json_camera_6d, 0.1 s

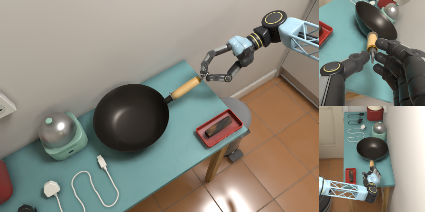R 178 -120 936, -81 56 15, -58 -81 -8, 9, tips 0 -16 175, 30 15 178, 0 16 177, -30 15 178. Base. Camera 894, -7 -50 -86
{"arm": {"position": [0.178, -0.120, 0.936], "rotation": [-0.074, 0.151, -0.986, -0.576, -0.813, -0.081], "gripper": 0.009, "thumb": [0.000, -0.016, 0.175], "index": [0.030, 0.015, 0.178], "middle": [0.000, 0.016, 0.177], "ring": [-0.030, 0.015, 0.178]}, "base": [0.000, 0.000, 0.000]}

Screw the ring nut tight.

{"arm": {"position": [0.177, -0.120, 0.935], "rotation": [-0.197, -0.029, -0.980, -0.544, -0.828, 0.134], "gripper": 0.003, "thumb": [0.000, -0.010, 0.173], "index": [0.030, 0.012, 0.177], "middle": [0.000, 0.013, 0.176], "ring": [-0.030, 0.012, 0.177]}, "base": [0.000, 0.000, 0.000]}
